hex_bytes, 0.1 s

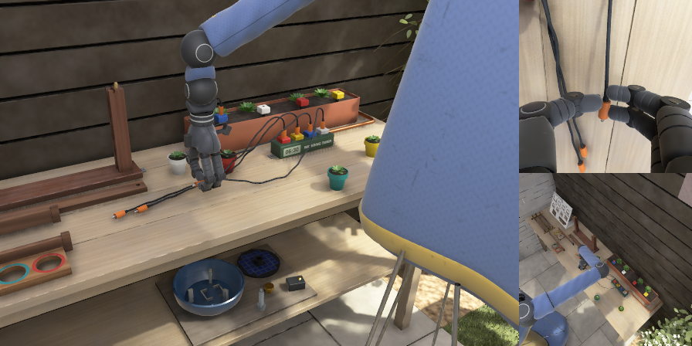R -136 635 1123, -1 100 0, 56 0 -83, 5, tips 0 -15 158, 15 10 160, -15 14 160. Base. Camera 687, 1 47 88, 100 -2 0

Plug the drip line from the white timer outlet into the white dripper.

85E7AD7158027FE975FFF800800800800800800800800800800800800
